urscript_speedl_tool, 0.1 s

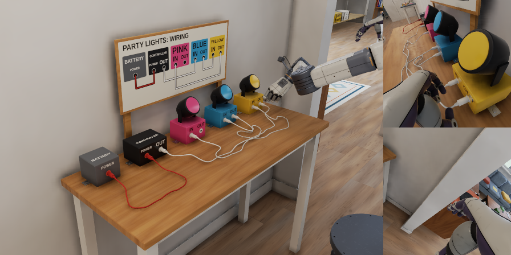R 936 409 1950, 0 100 0, -75 0 67, 96, tips 15 -12 123, 21 106 124, 4 106 125, -13 107 122, -28 104 102. L 383 652 1698, -27 90 33, 73 -4 68, 18, tips 17 -24 106, 17 -70 108, 6 -43 73, -10 -42 63, -21 -39 58. Base. Camera 1519, 0 43 90, 100 -1 0

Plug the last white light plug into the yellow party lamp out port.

speedl(in_tool([0.000, 0.000, 0.000, 0.00, 0.00, 0.00]), a=5) # right
rq_move(0) # right
set_thumb([0.000, 0.000, 0.000]) # right
set_index([0.000, 0.000, 0.000]) # right
set_middle([0.000, 0.000, 0.000]) # right
set_ring([0.000, 0.000, 0.000]) # right
set_little([0.000, 0.000, 0.000]) # right
speedl(in_tool([-0.112, 0.028, -0.162, -0.18, 0.15, 0.42]), a=5) # left
rq_move(210) # left
set_thumb([0.000, 0.000, 0.000]) # left
set_index([0.000, 0.000, 0.000]) # left
set_middle([0.000, 0.000, 0.000]) # left
set_ring([0.000, 0.003, 0.010]) # left
set_little([0.000, 0.000, 0.000]) # left
set_base([0.000, 0.000, 0.00])
